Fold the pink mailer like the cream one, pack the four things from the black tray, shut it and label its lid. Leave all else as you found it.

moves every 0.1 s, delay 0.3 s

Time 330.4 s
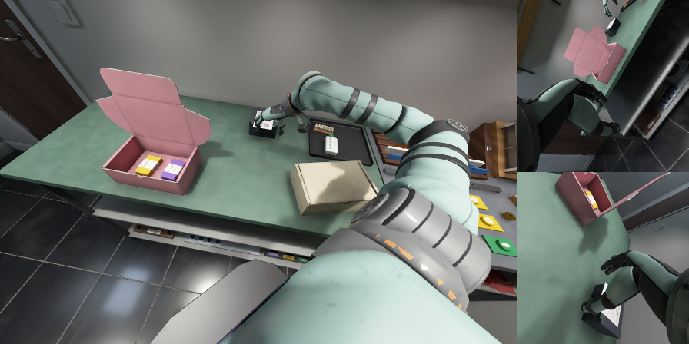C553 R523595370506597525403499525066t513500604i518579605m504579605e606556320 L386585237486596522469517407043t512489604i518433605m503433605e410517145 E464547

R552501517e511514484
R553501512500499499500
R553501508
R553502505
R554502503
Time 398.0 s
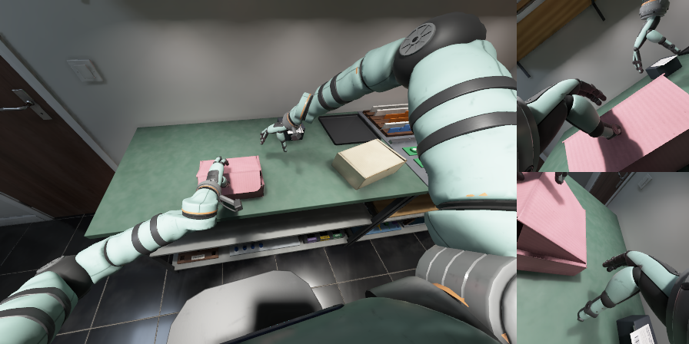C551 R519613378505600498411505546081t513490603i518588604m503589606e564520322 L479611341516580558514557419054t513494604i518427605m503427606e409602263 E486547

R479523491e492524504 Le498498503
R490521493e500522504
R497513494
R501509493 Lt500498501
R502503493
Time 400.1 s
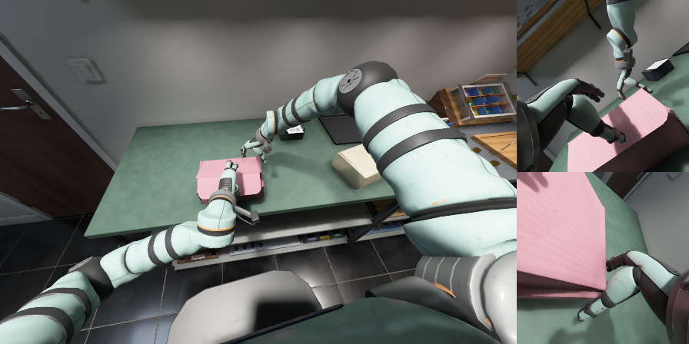C551 R501628374512599493410514542081t513490603i519588605m503589606e552534325 L490608330507579560511559420077t513505605i518415605m503417606e421608262 E486547

hold
hold
Ri500501500
hold
hold
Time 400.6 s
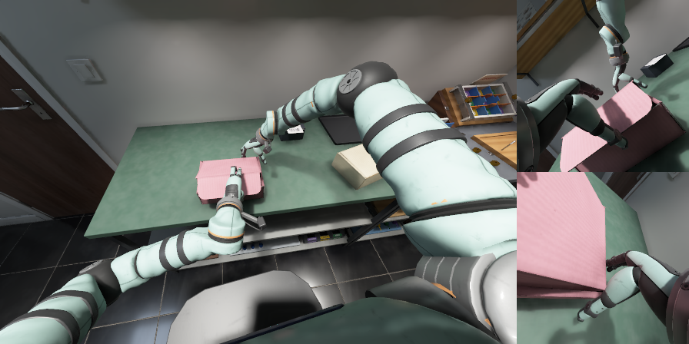C551 R501628374512599493410514541081t513489603i518589604m503589606e552534325 L491612330505579561512560421080t513511603i518411604m503411606e422609262 E486547

L501498499
Ri499500500
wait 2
L499505500499501500500
L498512503498501500500
L497511505497501500500
L498507507496500499500e497494506
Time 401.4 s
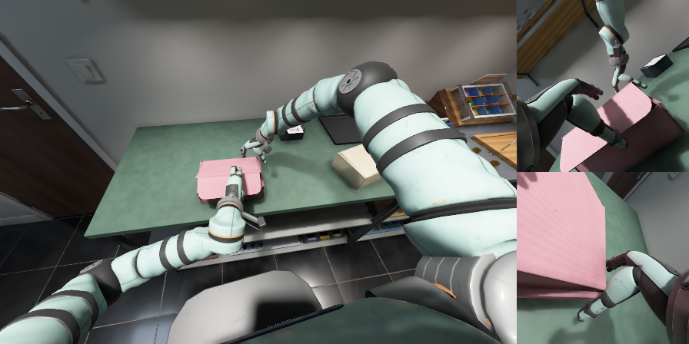C551 R501628374512599493410514541081t513489603i517589604m503589606e552534325 L491613331506580560511559420080t513511603i518411604m503411606e422609262 E486547

L499503507496500499500e499494507
L500499507497500499500
L499496508498500500500
L498493510
L498492511501500500500
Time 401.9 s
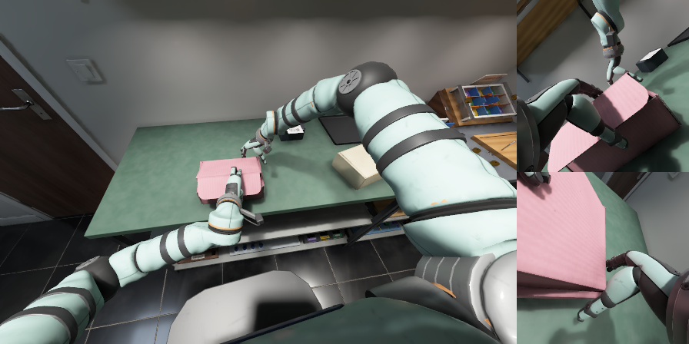C551 R501628374512599493410514541081t513489603i517589604m503589606e552534325 L490618334507583555511554417080t513511603i518411604m503410606e421607264 E486547

L498494511502500500500
L498495513501500500500t500498501
Ri501500500 L498495514498500500500
L498497514494500499500t499497501e500489512
L498499513492500499500t499496501
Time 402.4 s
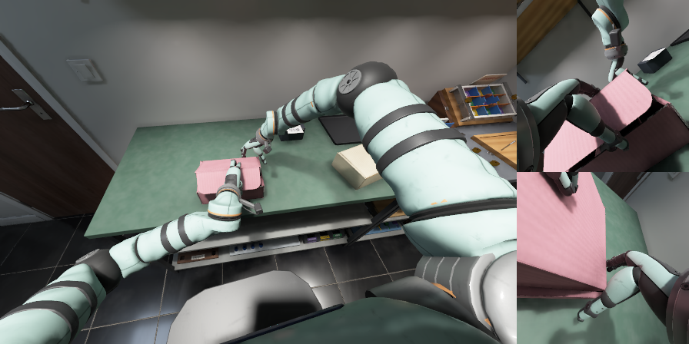C551 R501628374512599493410514541081t513489603i517589604m503589606e552534325 L489615340506583555511554417080t513512603i518411604m503411606e421605267 E486547

L498499508495500499500
hold
Lt500496501
hold
L500499500499500500500
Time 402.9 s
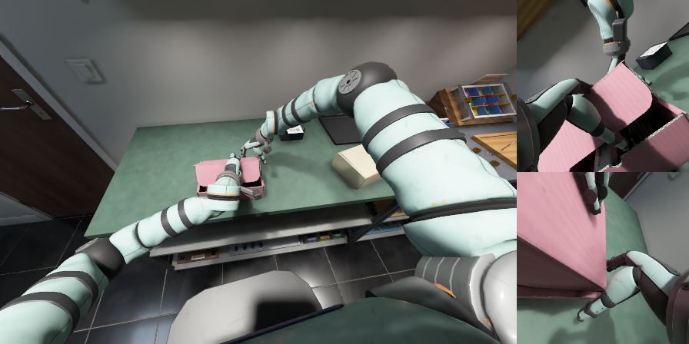C551 R501628374512599493410514541081t513489603i518589604m503589606e552534325 L489615346508588547512546412080t513511603i518411604m503411606e422601272 E486547

L499500504493500499500t499497501
L499500507486500498500
L499500507483500498500
L499500506482501498500t499496501m500501500
L499502505484501498500e507489512
L500503505487500498500t499494501m500505501e505490510
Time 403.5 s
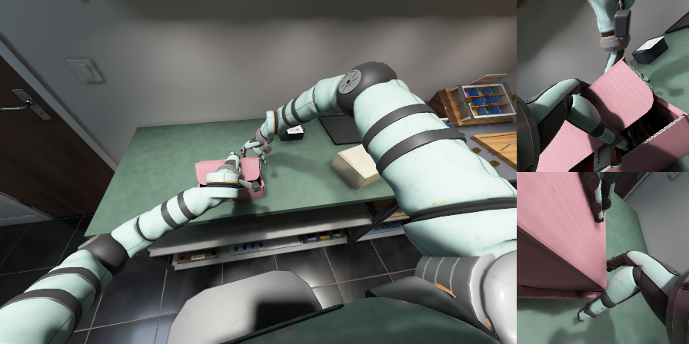C551 R501628374512599493410514542081t513489603i518589604m503589606e552534325 L488615348510593535513533407080t513512603i518410604m503409605e424600274 E486547

L500503503492500499500t500493501i500504501m500506501
Ri501499500 Lt500492502i500505502m500508502
Lt500492502i500505502m500508502
Li499505502m500508502
Ri502500500 Li499506502m500509502
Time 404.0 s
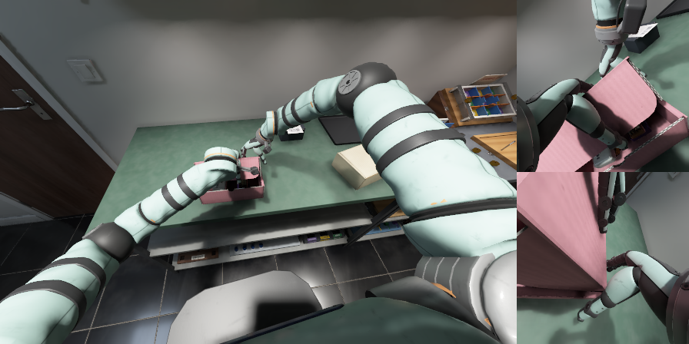C551 R501628374512599493410514542081t513489603i517589604m503589606e552535325 L488616350512598516513514402080t512511603i518408603m504406604e427595279 E486547

Lt500493501
Ri502501500 Lm500510502
Lt500495501i499507502m500510503
Lm500511503
hold
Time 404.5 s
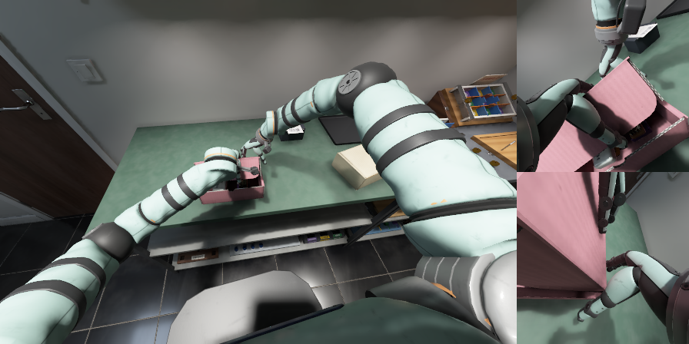C551 R501628374512599493410514542081t513489603i518588605m503589606e552534325 L488616350512598516513514402080t512509603i518409603m504407604e427595278 E486547

Ri501500500 Lt501496501i500505502m500509502
hold
Li500501501
Lm499504501
Ri500500499 Li500499500
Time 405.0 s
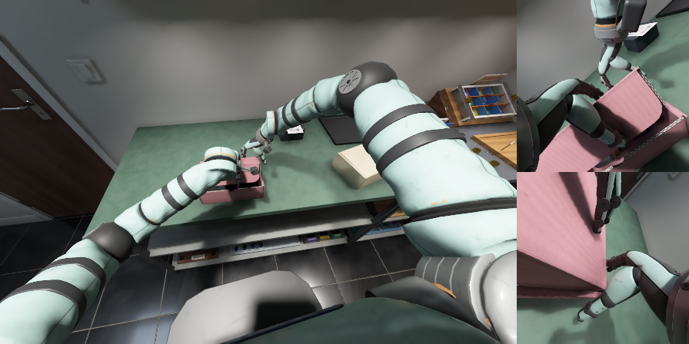C551 R501628374512599492410514542081t513489603i518589604m503589606e552534325 L488616350512598515513513402080t513509603i517414605m504413606e427595278 E486547

Lt500497500i500498499m500503500
Li500497499m500502500
Li500497499
L500500499m500502500
L500500499m500502500
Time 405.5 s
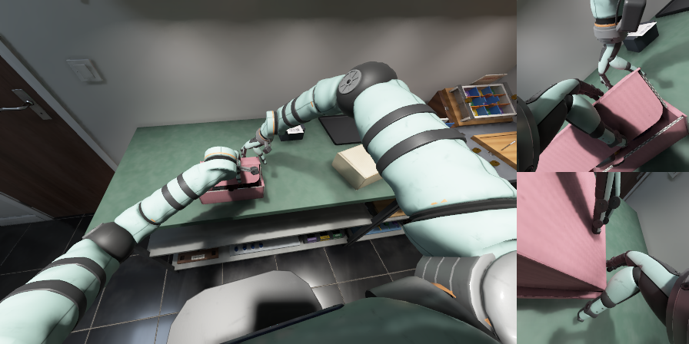C551 R501628374512599493410514542081t513489603i518589604m503589606e552534325 L488616350512598514513513402080t513508603i518414605m503413606e427595278 E486547

Lm500501500
hold
Lm500501500
Ri501502499 Lm500501500
Lt500497501
Lm500500501
hold
L500500500499500500500
L499501501498499500500
L499501503497499500500
Ri501502498 L499501504497500499500m499500500
L499501503497500499500
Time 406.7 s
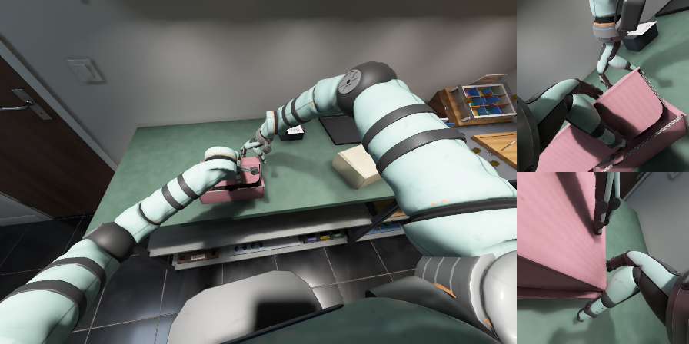C551 R501628374512599493410514542081t513489603i518588604m503589606e552534325 L488617350512598513513512402080t513509603i518411604m504411606e427595279 E486547

Ri501502498
Ri501503498
Ri501503498 Lm500502500
Ri501503498
Ri501503498
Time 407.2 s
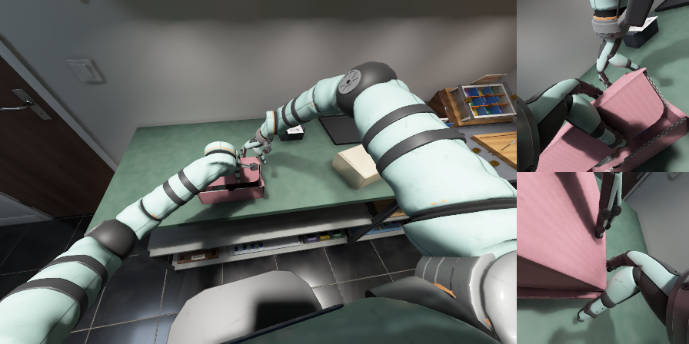C551 R501628374512599493410514541081t513489603i518590604m503589606e552534325 L488617352513599509514507401080t513509603i518411604m504410605e428594280 E486547

Ri501503498
Ri501503498
Ri501503498
Ri501503498
Ri501503498 Lm500502501
Ri501504498
Lt499496501
Lm500503501
Ri501503498
Ri501503498 L500499499500500500500
Ri501503498
Ri501503498
Ri501503498
Ri501503498
Ri501503498 Lm499503500
Ri501503498
Ri501503498
Ri501503498
Ri501503498 Lm500503501
Ri501503498
Ri501503498
Ri501504498
L500499499506500501500
L500499498513500502500
Ri501503498 L500499496517500502500m501502500
Ri501503498 L500499495518500502500m500499500
L501500495518500502500m500498499
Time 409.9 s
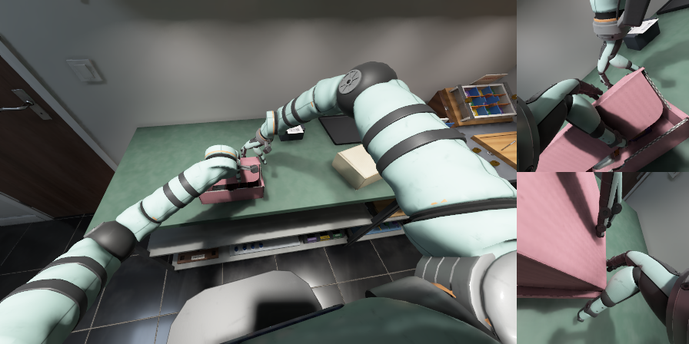C551 R501628374512599493410514541081t513489603i518591603m503589606e552534325 L488617352511598518513517402080t513509603i518411604m503412606e427596278 E486547

L501501495519500502500
Ri500503498 L500502494518500503500t500497500e492507491
Ri500503498 L500503494517500503500m500499500
L501503494515501502500
Ri501503498 L501502494513501501500
